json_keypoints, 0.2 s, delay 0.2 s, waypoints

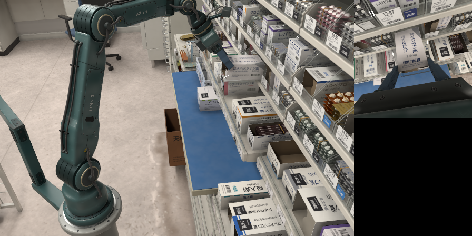R 531 -105 341, 40 -41 -82, -71 -70 0, 74. Camera -273 -591 755, 62 55 -56, 64 -77 -5
{"arm": {"points": [482.5, -55.9, 439.2, 564.2, -72.0, 340.7, 497.0, -138.2, 341.0]}}

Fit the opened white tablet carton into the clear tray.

{"arm": {"points": [473.5, -48.3, 424.6, 559.6, -69.9, 331.6, 494.1, -134.5, 331.5]}}
